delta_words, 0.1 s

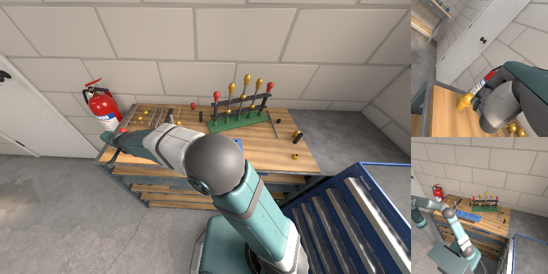R -420 503 380, -36 91 23, -76 -42 50, 0, tips 21 44 80, 17 48 124, 6 44 75. Base. Head 13 49. Camera 594, 0 75 66, 100 0 0

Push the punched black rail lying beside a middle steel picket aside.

R right 50 down 4 away 17 cw 3t500501500i500500500m500500500
